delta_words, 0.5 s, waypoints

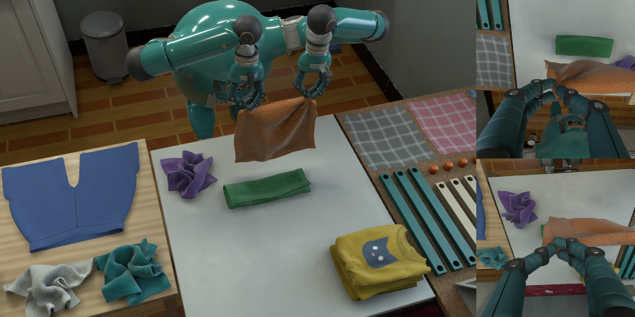R 42 893 880, 2 100 -6, 96 -1 28, 0, tips 0 -6 144, 12 4 144, -12 9 146. L 224 898 933, 1 100 -7, -96 -1 -28, 0, tips 0 8 143, 12 -8 145, -12 -8 146. Base. Camera 1993, 2 79 61, 100 -2 0

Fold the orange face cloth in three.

R right 25 away 25t500502499i500501500m500496498 L right 25 down 1 away 25t500490495i500508496m500509496
